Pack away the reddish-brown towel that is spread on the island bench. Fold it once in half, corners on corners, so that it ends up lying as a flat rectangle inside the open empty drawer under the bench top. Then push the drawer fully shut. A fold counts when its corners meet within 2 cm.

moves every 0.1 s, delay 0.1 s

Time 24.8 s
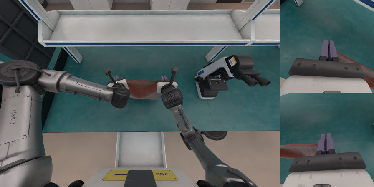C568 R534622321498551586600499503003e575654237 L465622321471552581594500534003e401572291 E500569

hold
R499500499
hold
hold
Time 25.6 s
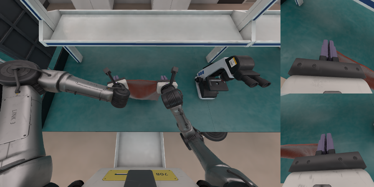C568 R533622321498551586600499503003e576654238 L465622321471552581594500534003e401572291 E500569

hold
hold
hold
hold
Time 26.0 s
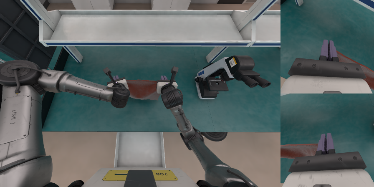C568 R534622321498551586600499503003e576654238 L465622321471552581594500534003e401572291 E500569

hold
Le498509498
Le493525494
Le490537490
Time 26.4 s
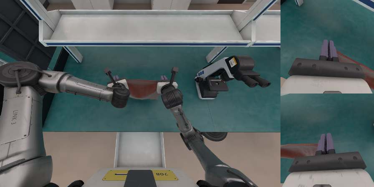C568 R534622321498551586600499503003e576654238 L465622321471552581594500534003e401573291 E500569

Le491541488
Le494540487
Le496540486
Le498540485
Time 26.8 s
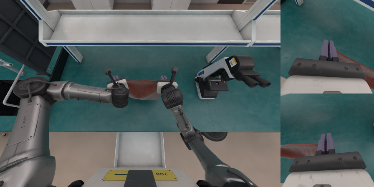C568 R534622321498551586600499503003e576654238 L465622321471552580594500534003e397590286 E500569

Le501539484
Le503538483
Le505537483
Le508537482
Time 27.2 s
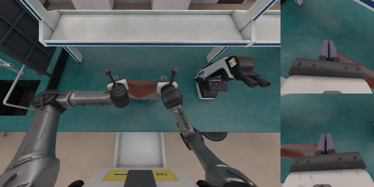C568 R534622321498551586600499503003e576654238 L465622321471552580594500534003e397606279 E500569

Le510537481
Le512536480
Le515535479
Le517534478
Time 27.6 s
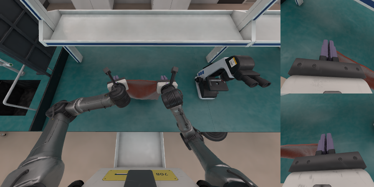C568 R534622321498551586600499503003e576654238 L465622321472552580594500533003e401622271 E500569

Le520533477
Le522532477
Le525531476
Le528529475
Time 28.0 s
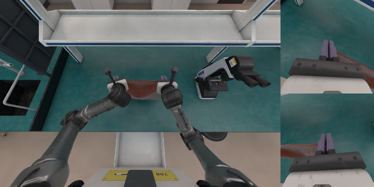C568 R534622321498551586600499503003e576654238 L465622321472552580594500533003e410636262 E500569

Le531527474
Le534525473
L500500500e537523473
R500503497 L500503497e527517477
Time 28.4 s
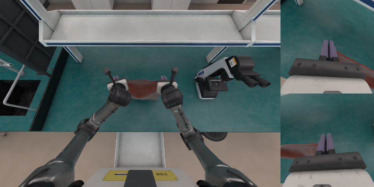C568 R534622321498551586600499503003e576654238 L465622321472552580594500533003e423648251 E500569

R501507494500500500500 L500507493e511510482
R501514487500501500500 L500514487
R501522480500502500500 L501522481500501500500
R502531472499503500500 L501530473e492513461
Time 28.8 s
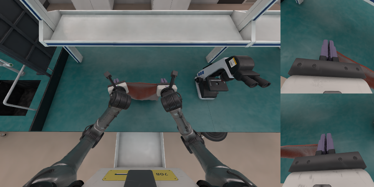C568 R534626317499551586600500502003e577655233 L465626317472552581594500533003e429653241 E500569

R503536468499503500500 L501536468499502500500e491513453
R504538465499503500500 L501538465499502500500e486510451
R503537464499503500500 L501537465500502500500
R502535462499504500500 L501535463500502500500
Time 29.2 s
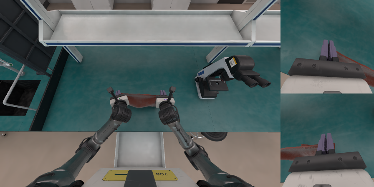C568 R535641303503552585600500497003e580658214 L466641303474553581595500531003e424658223 E500569

R502532460499504500500e504496445 L501532460
R502529457500504500500e503493444 L501529458499502500500
R501526455500504500500e504490445 L500526456
R500523454500503500500e504486447 L500523454500502500500
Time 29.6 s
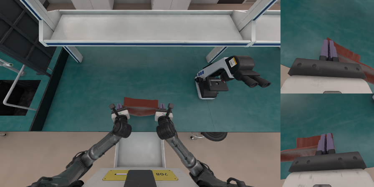C568 R536655286508553584600500491003e583657191 L466655286476553581596500528003e417658204 E500569

R500521454500503500500 L500522453
R501519452500503500500 L500519452500501500500
R501516451499503500500 L500515452499501500500
R500511450 L500511450
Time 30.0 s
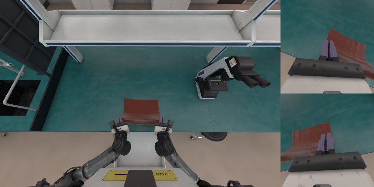C568 R536663265511553584599500487003e585649169 L466663266478553582597500526003e409653186 E500569

R500507450 L500508450
R500505449 L500505449499500500500
R500504449499500500500 L500504450
R500504451 L500504452
